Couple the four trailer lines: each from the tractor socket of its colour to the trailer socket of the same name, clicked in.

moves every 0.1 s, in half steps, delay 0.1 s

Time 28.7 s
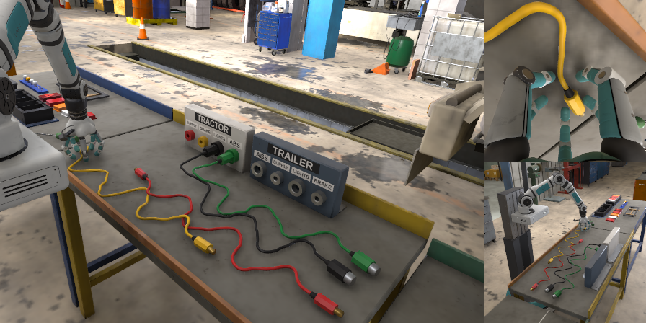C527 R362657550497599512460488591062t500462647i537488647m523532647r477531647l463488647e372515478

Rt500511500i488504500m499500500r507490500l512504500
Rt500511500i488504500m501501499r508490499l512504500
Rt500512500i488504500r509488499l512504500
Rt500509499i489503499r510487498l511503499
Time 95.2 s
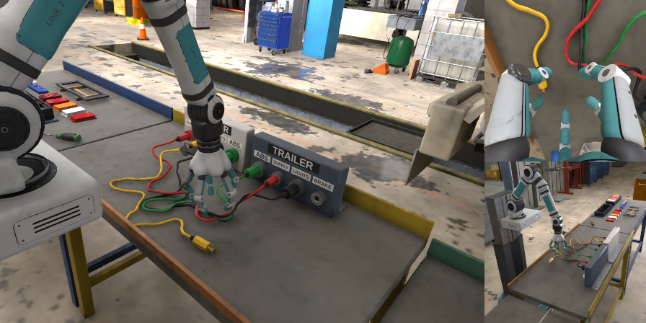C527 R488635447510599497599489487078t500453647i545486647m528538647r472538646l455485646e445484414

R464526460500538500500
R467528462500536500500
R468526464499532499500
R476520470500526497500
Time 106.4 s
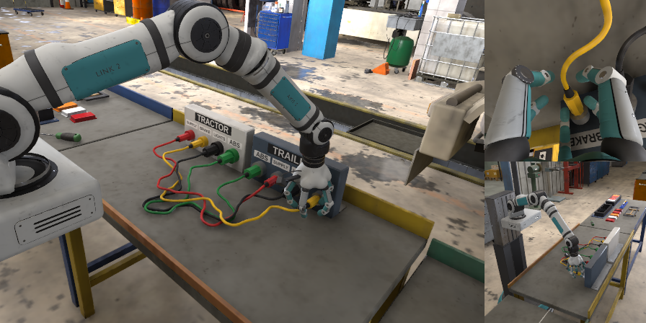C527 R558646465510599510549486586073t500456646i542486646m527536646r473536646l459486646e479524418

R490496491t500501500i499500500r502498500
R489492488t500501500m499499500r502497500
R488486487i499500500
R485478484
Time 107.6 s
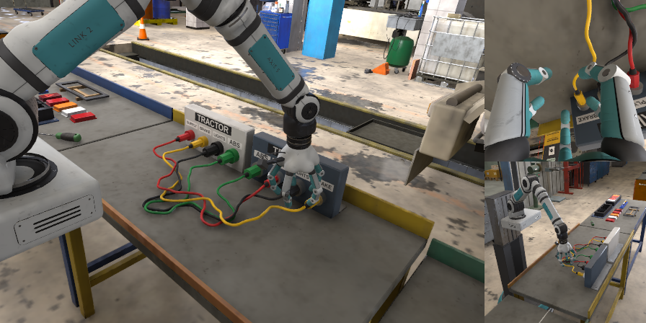C527 R543625449511599510553486584079t500453646i545485646m528539646r472538646l455485647e466497408

R488480487
hold
hold
hold
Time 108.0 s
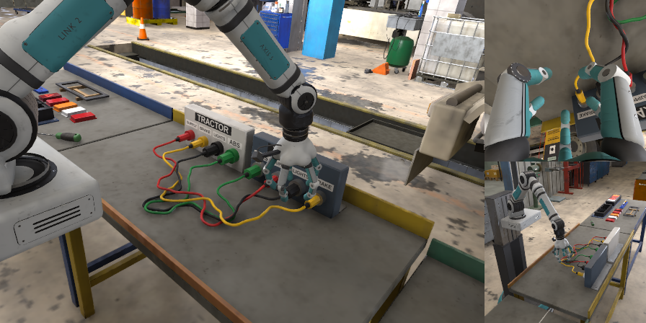C527 R540620446511599510553486584079t500453646i545485646m528539646r472538646l455485647e462493405

R491504513
R483508528
R474516547
R468520560
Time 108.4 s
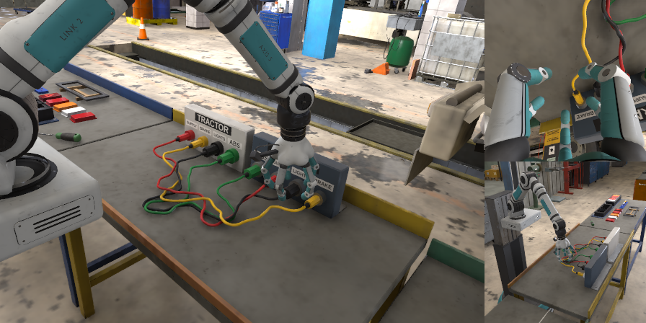C527 R538621449511599509553486584079t500453646i545485646m528539646r472538646l455485647e462493407

R464522567499500501500
R462522570
R462524570
R462524570501500501500
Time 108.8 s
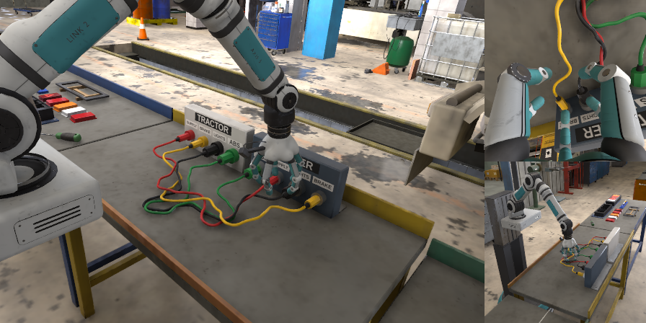C527 R531626463510599508553488584079t500453646i545485646m528539646r472538646l455485647e461497415

R461524567
R465520563
R475516550501500501500
R482512535
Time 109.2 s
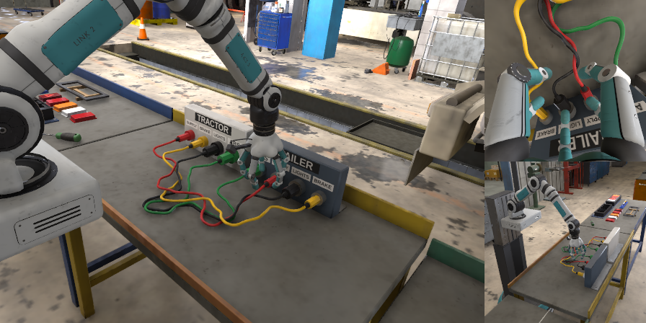C527 R523631479509599509553488584079t500453646i545485646m528539646r472538646l455485647e459501423

R491504516
hold
R500498497
hold
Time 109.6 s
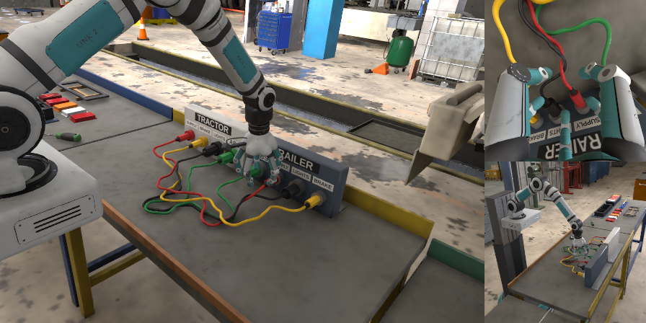C527 R521633484509599509553488584079t500453646i545485646m528539646r472538646l455485647e459503426

hold
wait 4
R504506501
R510518506499498501500
R516528515
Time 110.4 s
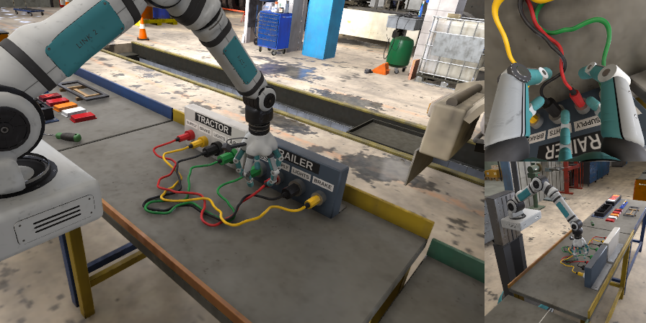C527 R521634484509599509553488584079t500453646i545485646m528539646r472538646l455485647e459504426

R520532520
R521534521
R521532519
R518524516
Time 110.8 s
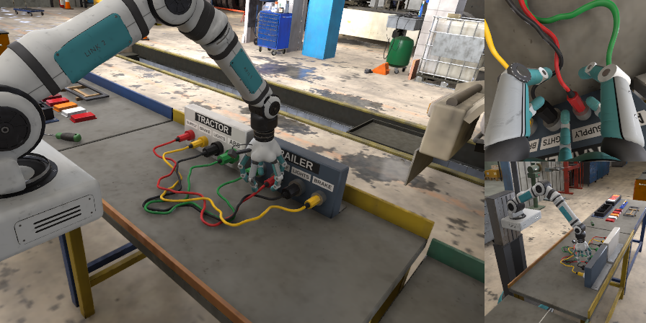C527 R525641488508599508553489584079t500453646i545485646m528539646r472538646l455485647e463512430

R515516513
R512508511
R509502508
R504500504
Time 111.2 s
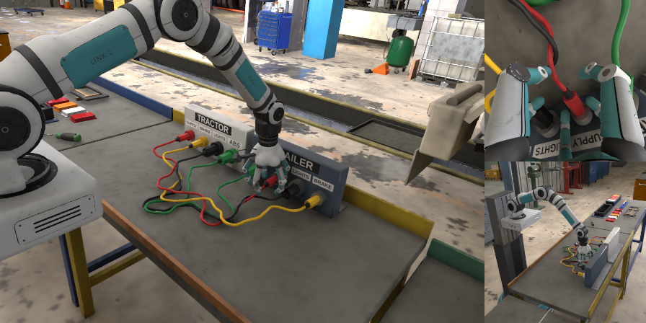C527 R528645492508599508553489584081t500450647i545485646m528539646r472538646l455485647e465518433

Rt500505500
Rt500506499
Rt500502499i499501500m499499500r501499500l502501500
Rt500501499i495502500m497496500r503496500l505502500
Ri492503500m495493500r505493500l508503500
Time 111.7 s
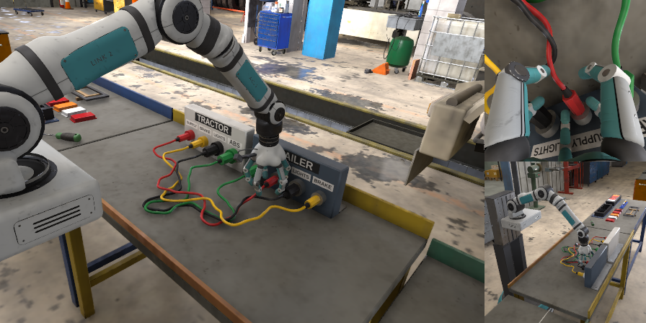C527 R529645492508599508553489584081t500448647i545486646m527538646r473538646l456486647e466519433

Rt500501500i490503500m494491500r506492500l510503500
Rt500501500i489503500m494491500r506491500l511503500
Rt500501500i489503500m493491500r507491500l511504500
Rt500501500i489504500m493491500r507491500l512504500
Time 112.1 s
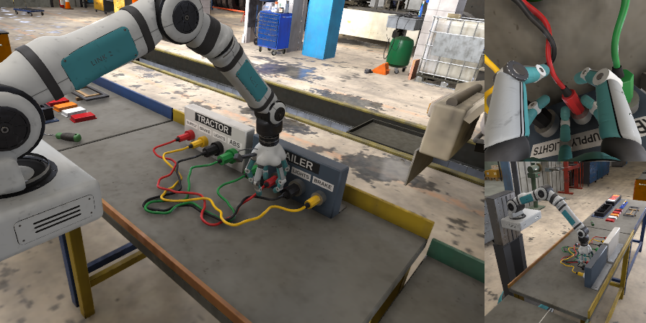C527 R529645492508599508552489584067t500447647i533489647m521529646r479529646l467489647e466519433

Rt500501500i489504500m499498500r507490500l512504500
Rt500501500i488504500m501502500r508489500l512504500
Rt500501500i488504500m501502499r509488499l512504500
R497502497i495502500r510487498l506502499
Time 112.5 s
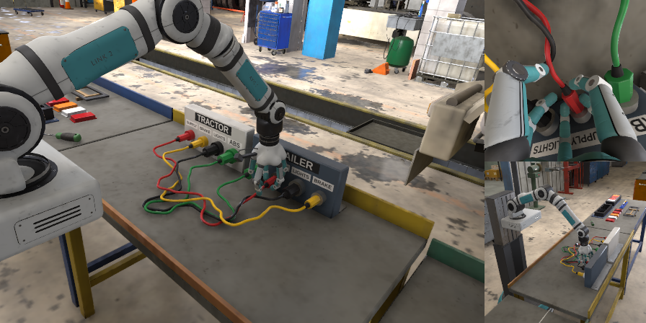C527 R529645493508599509552488584062t500446647i521493647m521527647r482523649l480494647e465519433

Ri499500499r508490497l506502499
Rr509489496
Rt500508499i486505493m492491496r513485490l511503494
Rt500520496i472509483m484479488r521473480l523507484
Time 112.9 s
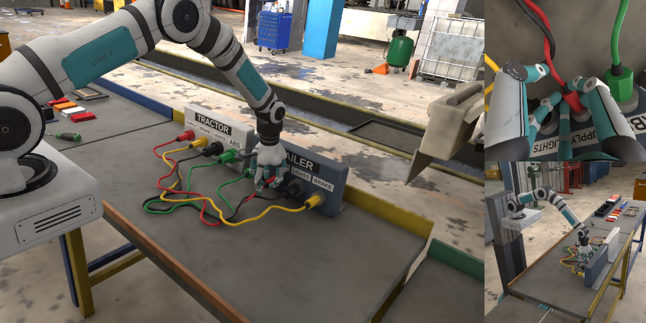C527 R530645493509599509553488584060t500446647i520493647m521527647r483521650l487496647e465519433

R494504495t500530491i461513470m477469478r528463466l533511471
Rt500531489i458514466m475467474r530461462l536513467
Rt500527489i458514465m474467473r531461462l537514467
Rt500517493i455515464m473468473r532461462l538516467
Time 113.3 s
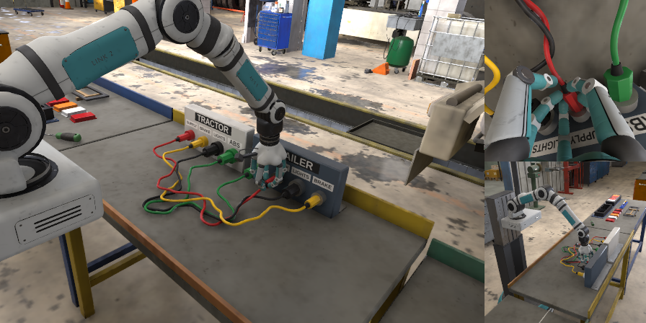C527 R530645493509599509552488584034t500474639i516493647m519519645r484515648l490493645e465519433

Rt500504500i455517463m472472474r533462462l539518466
Rt500500502i455517462r533462461l539519464
Ri455517460r533462459
Ri455517459m473480476l540519461
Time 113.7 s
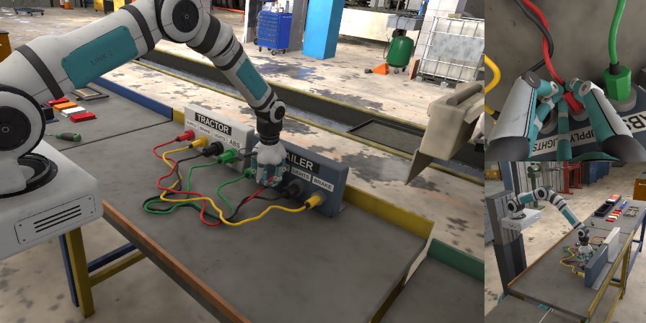C527 R530644493509599509553487584024t500482637i515493649m519508642r484514650l490493647e465519433

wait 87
Ri457516461m474480477r531463461l539518462
R495508493t500495503i468513474m480488486r525472473l526513477
Rt500485507i498503492m493506498r507497491l496503494
Rt500479508i521496497m504521504r493516496l473495499
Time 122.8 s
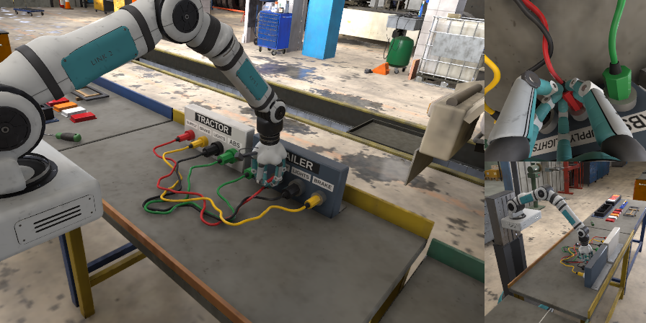C527 R530644493509599509553487584026t500479639i516492649m520507642r484515650l490492647e465519433

Rt500483506i525495498m507526505r491518497l470494500
Rt500482506i525494500m509526505r492519498l472493502
Rt500482506i511497501m503513502r495511500l488497501
R495504493t500483504m500504500r499503500
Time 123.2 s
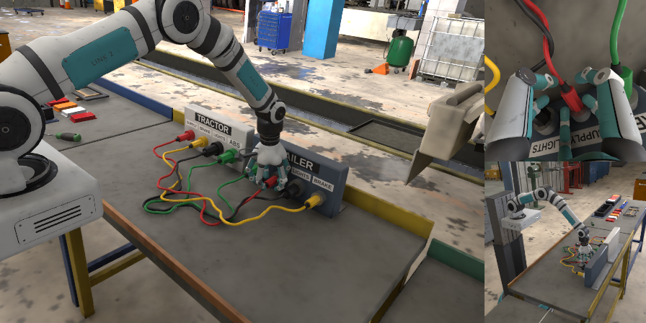C527 R530645493508599509553488584057t500468644i536488646m525530646r477531646l464488646e466519433

R494506492t500483504m498499500
R492508491t500483504i499500500r501498501l501501500
R494508495t500488503
R496508496t500490502
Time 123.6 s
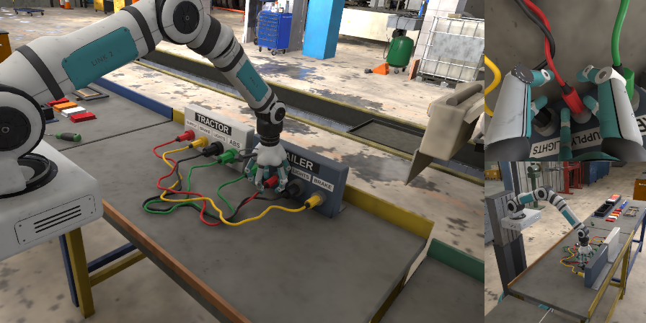C527 R530645493508599509552488584068t500458647i540487647m525534647r476534646l460487647e466519433

hold
R494506495t500494501
Rt500499500
Rt500501500
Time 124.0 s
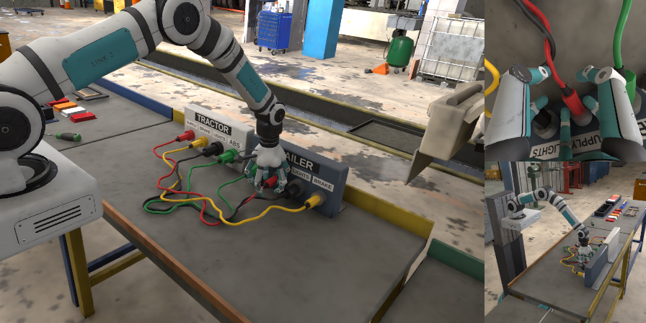C527 R529646493508599508552489584072t500451648i540487647m524534647r476533647l461487647e466520433

Rt500503499i498500500m499499500r501498500l501501500
R497500497t500508499i495501500m497496500r503495500l505502500
R497500497t500511499i492503500m495493500r505492500l508502500
R497498497t500514499i490503500m494491500r507491500l510503500
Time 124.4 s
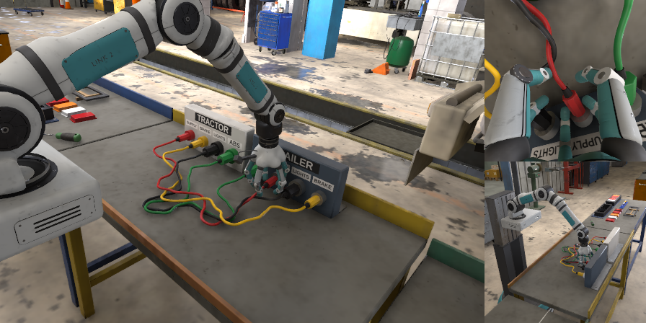C527 R529647492508599508552489585065t500455648i537488647m523532647r478531647l464489647e466520433

Rt500502499i489504500m493490500r507491500l511503500
R501498501i488504500m500500499r508490500l511504500
Ri488504500m501501499r509488499l512504500
Ri488504500r510487498l512504500
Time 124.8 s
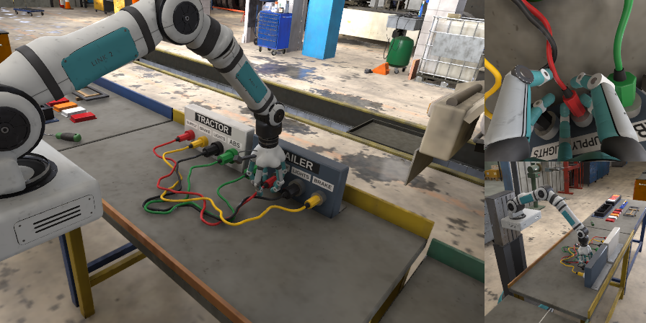C527 R529646492508599508552489585057t500455647i524492647m521527647r482523649l476492647e466520433

Rt500506499i496501498m494495498r507492496l504501498
Rt500517495i484505490m485482492r515481487l514504490
Rt500529490i471509478m477471482r523470475l525508480
Rt500535484i464512469m473465472r529463464l530510473
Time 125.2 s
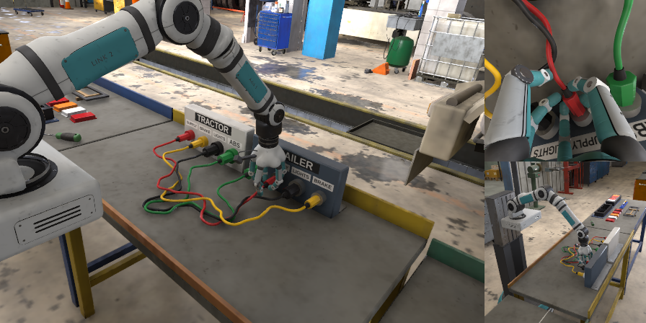C527 R529646492508599509552488584051t500458647i518494646m520525646r483520649l489496642e466520433

Rt500531485l525509479
Ri465512471m473468472l525511478
Rt500519490r529467467l523512480
hold
Ri464512471m473468473
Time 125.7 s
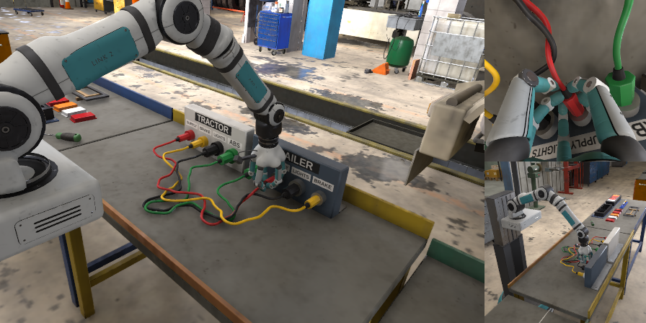C527 R529646493509599509552488585035t500474642i517494645m519521646r483515647l493494639e466519433

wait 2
R498500496m473468472l523512480
R500498500499504501500
R503498505
R508496509499504501500r529468467
R511496512t500518490i463514470l523515479
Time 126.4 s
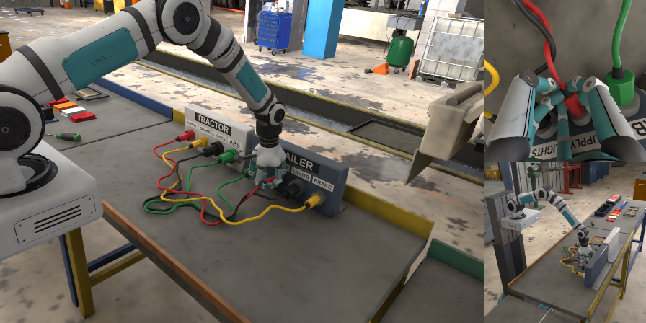C527 R529646493508599509552488585034t500474642i517493645m519520646r484514646l494493640e466520433

R512494513500504500500
R512494511i462516469
Rt500519490r529472469l522519480
R503496500
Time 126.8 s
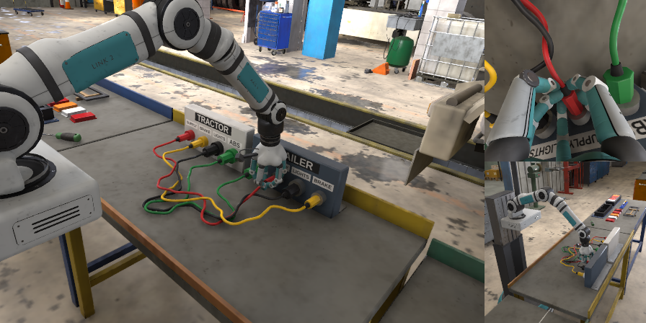C527 R530646494507599508553490584031t500474642i518490646m520517645r484510645l495490639e466523434

R497498495
R494498492i461517468m471471472r529471468l523518479
R492500491r529470467
R492500491t500518490m471469471
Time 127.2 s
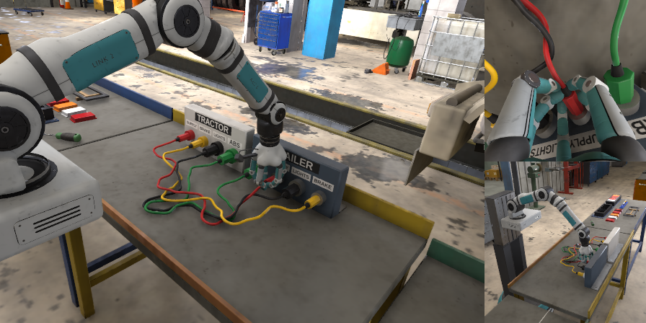C527 R530646494508599508553489584031t500476642i518491646m520518646r484512646l495491640e466521434

Ri460515467r530469466l523516478
Rm470468470r530468466l524516478
Rt500518489
Rt500517490i461514469m472467470r529468466l524514478
R500502497t500508495i473510481m479477481r521478479l511508490
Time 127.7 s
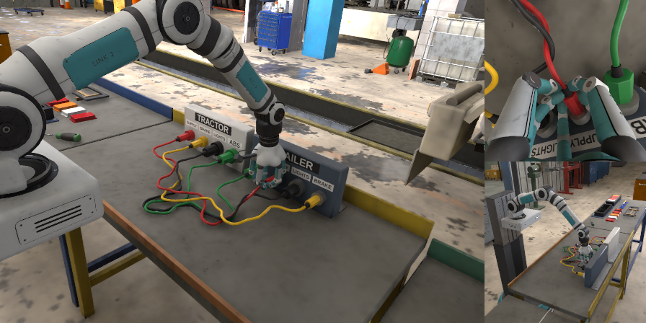C527 R529646493509599509553488584031t500478642i518493646m520520647r484513647l495493640e466520433

R501502501t500490502i502501496m495499495r502503495l484498503
R501500499t500477504i523494500m507516499r488522499l464491506
R497500495t500476504i528494501m509519500r486525500l459493507
R492498491499500501500t500474504i526494501m510520501r486527501l466495504
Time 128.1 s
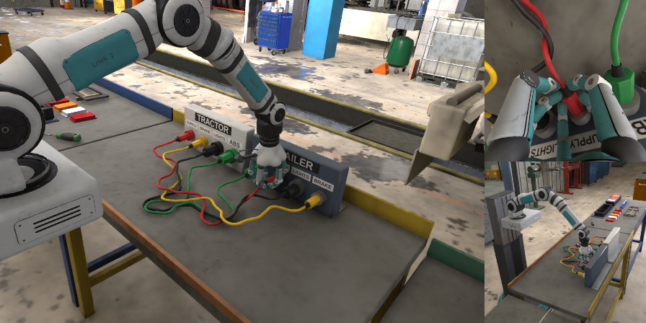C527 R530646494508599509553488584039t500473642i523491645m522521645r482517645l484490642e466521433

R488500487t500479502i512497500m504511501r495512500l486499501
R491498486500500500500t500485501i503499500m500503500r500503500l495500500
R491498486l501500500
R488496487
